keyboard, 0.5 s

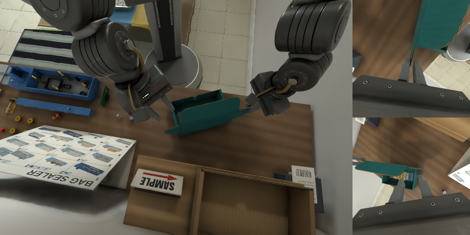R -47 407 125, 34 92 -20, -81 18 -56, 34. L 230 504 166, -11 99 -8, -24 5 97, 10. Base. Camera 1456, -3 97 26, 100 3 0

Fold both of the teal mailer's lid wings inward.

R> a3 f39 s21 k5 q49 j15 z3 L> r1 x10
